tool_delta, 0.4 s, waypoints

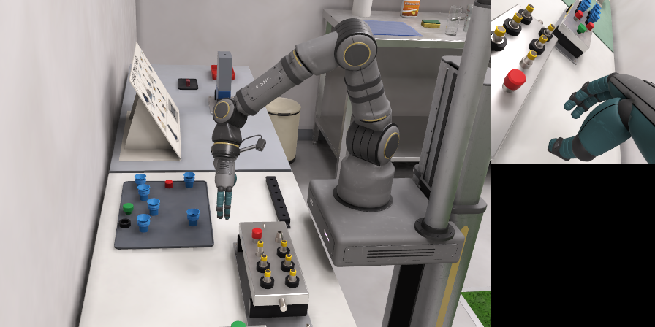R -9 674 1111, 0 100 0, -13 0 -99, 36, tips 12 15 105, 20 64 105, 6 64 105. Base. Camera 812, 2 45 89, 100 -5 0

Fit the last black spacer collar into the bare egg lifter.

R328446519499500556501t500499500i500500500m500499500 B500500500
